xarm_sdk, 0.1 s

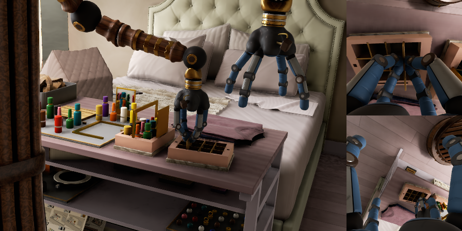R 414 -502 326, 0 0 -100, 0 100 0, 195, tips 0 -110 179, 109 0 179, 0 109 179, -109 0 179. L 573 -155 85, 0 -2 -100, -92 39 0, 2, tips 0 11 177, 10 -2 177, 1 -11 178, -10 1 177. Base. Camera -594 -1002 553, 76 60 -26, 64 -77 6
right.set_servo_cartesian([413.9, -502.0, 325.8, 179.9, -0.1, 180.0])
right.set_gripper_position(850)
right.move_thumb(0.0, -109.6, 178.9)
right.move_index(109.4, 0.0, 179.0)
right.move_middle(0.0, 109.4, 179.0)
right.move_ring(-109.4, 0.0, 179.0)
left.set_servo_cartesian([572.7, -155.0, 84.7, -179.8, -1.1, -112.9])
left.set_gripper_position(10)
left.move_thumb(0.0, 11.0, 177.1)
left.move_index(10.3, -1.9, 176.6)
left.move_middle(0.6, -10.9, 177.8)
left.move_ring(-10.2, 1.4, 176.5)
base.move(0.0, 0.0, 0.0)

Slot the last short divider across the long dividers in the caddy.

right.set_servo_cartesian([413.8, -501.9, 325.9, 179.9, -0.1, 180.0])
left.set_servo_cartesian([572.7, -154.8, 74.8, -180.5, -0.7, -112.9])
left.set_gripper_position(0)
left.move_thumb(2.0, -13.2, 160.0)
left.move_index(-34.7, 6.1, 130.6)
left.move_middle(-4.3, 29.0, 144.9)
left.move_ring(19.8, -16.6, 152.5)
base.move(0.0, 0.1, 0.0)
